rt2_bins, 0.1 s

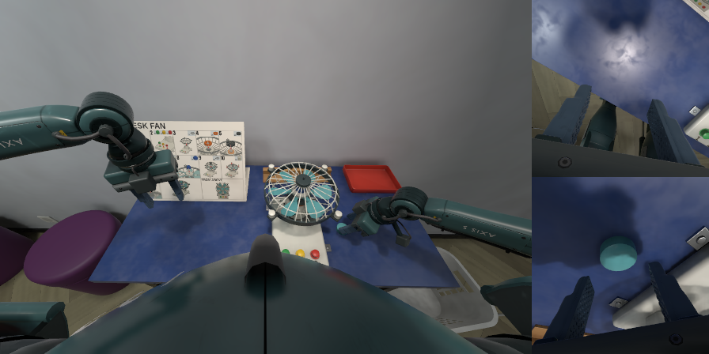R 386 -271 849, 24 29 -93, -75 66 1, 56. L 354 240 1039, -1 0 -100, 32 -95 -1, 57. Base. Head 0 48. Camera 108 0 1389, 67 0 -74, 0 -100 0

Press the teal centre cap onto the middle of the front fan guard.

0 128 129 120 128 126 128 125 128 128 128 128 128 128 122 128 128 128 128 128
